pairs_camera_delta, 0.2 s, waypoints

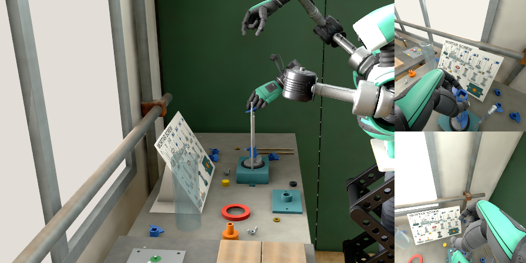R 201 -369 1675, -29 95 -8, -75 -17 64, 28, tips 15 17 125, 15 76 126, 7 44 74, -10 41 66, -22 39 59. L 224 -102 1811, -37 62 69, 75 -24 61, 13, tips 15 -28 124, 15 -68 125, 6 -45 65, -10 -43 57, -22 -41 52. Base. Camera 795, -5 -95 -32

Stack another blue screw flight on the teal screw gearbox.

R: position x=+0 y=+0 z=+0 grip=+1 thumb thumb_x=+0 thumb_y=+0 thumb_z=+0 index index_x=+0 index_y=+0 index_z=+0 middle middle_x=+0 middle_y=+0 middle_z=-1 ring ring_x=+0 ring_y=+0 ring_z=+0 little little_x=+0 little_y=+0 little_z=-1 | L: position x=+1 y=+3 z=+2 rotation rx=+0.4 ry=-0.9 rz=-0.5 grip=-13 thumb thumb_x=+1 thumb_y=-8 thumb_z=-2 index index_x=+1 index_y=+8 index_z=-2 middle middle_x=+0 middle_y=+0 middle_z=+0 ring ring_x=+0 ring_y=+0 ring_z=+0 little little_x=+1 little_y=+1 little_z=+1
